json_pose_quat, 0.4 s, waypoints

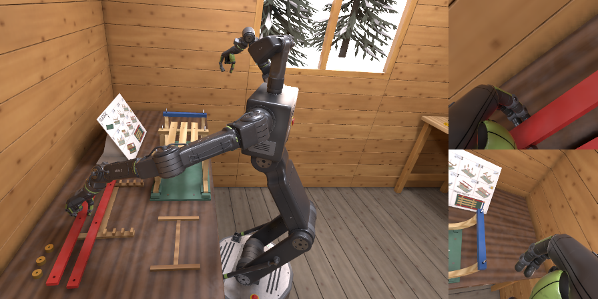R 360 -402 479, 0 0 -100, 98 -18 0, 34, tips 15 22 125, 24 71 126, 6 72 126, -10 40 66, -22 39 60. L 628 486 50, 0 0 -100, -89 -46 -1, 28, tips 15 -26 124, 24 -68 125, 7 -69 125, -10 -42 56, -22 -42 51. Base. Camera -121 1096 831, 26 -84 -48, -94 -33 7
{"right": {"position": [0.360, -0.402, 0.479], "rotation": [0.000, -0.767, -0.642, 0.000], "gripper": 0.034, "thumb": [0.015, 0.022, 0.125], "index": [0.024, 0.071, 0.126], "middle": [0.006, 0.072, 0.126], "ring": [-0.010, 0.040, 0.066], "little": [-0.022, 0.039, 0.060]}, "left": {"position": [0.628, 0.486, 0.050], "rotation": [0.003, -0.855, 0.518, -0.001], "gripper": 0.028, "thumb": [0.015, -0.026, 0.124], "index": [0.024, -0.068, 0.125], "middle": [0.007, -0.069, 0.125], "ring": [-0.010, -0.042, 0.056], "little": [-0.022, -0.042, 0.051]}, "base": [0.000, 0.000, 0.000]}

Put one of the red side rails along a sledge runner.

{"right": {"position": [0.360, -0.403, 0.479], "gripper": 0.035, "index": [0.024, 0.072, 0.126], "middle": [0.006, 0.071, 0.126], "little": [-0.021, 0.039, 0.059]}, "left": {"position": [0.623, 0.477, 0.204], "rotation": [0.004, -0.840, 0.542, -0.002], "gripper": 0.013, "thumb": [0.016, -0.038, 0.122], "index": [0.023, -0.062, 0.124], "middle": [0.007, -0.063, 0.123], "ring": [-0.011, -0.043, 0.056], "little": [-0.021, -0.041, 0.052]}}
